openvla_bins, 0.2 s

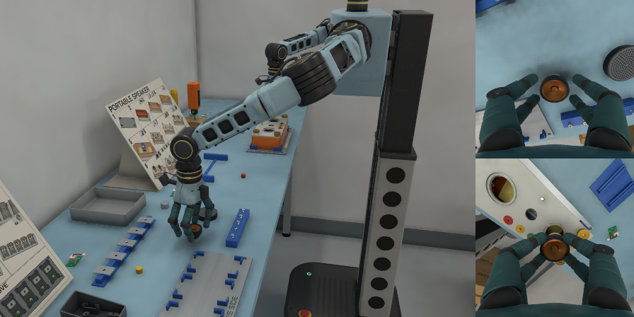R 150 -213 1732, 0 92 39, -50 -34 80, 22, tips 19 -19 130, 19 19 130, -19 22 131, -19 -22 131. L -112 171 1046, 1 92 39, 51 -34 79, 49, tips 19 33 131, 19 -32 131, -19 -32 131, -19 32 131. Base. Camera 597, -1 -92 -39

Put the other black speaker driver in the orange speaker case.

128 128 129 128 128 128 16 128 128 128 128 128 128 128 128 128 128 128 128 128 128 128 128 128 128 119 128 128 128 128 128 128 128 128 128 128 128 128 128 128 128
